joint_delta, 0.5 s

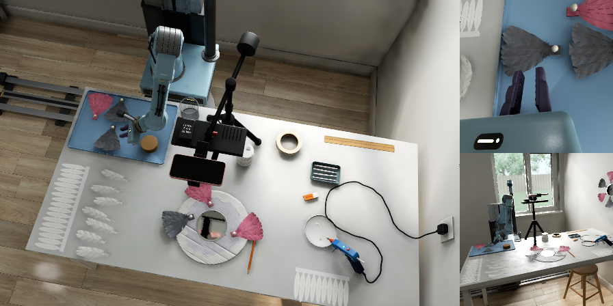R joints -29 32 -23 129 -80 53 -48, 465 -81 69, 11 -79 -61, -98 -18 6, 19. Torso joints 383. Base. Camera 1146 436 1617, -40 -4 -92, -18 98 4

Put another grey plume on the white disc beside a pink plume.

R541479503532553472544500 B500500500
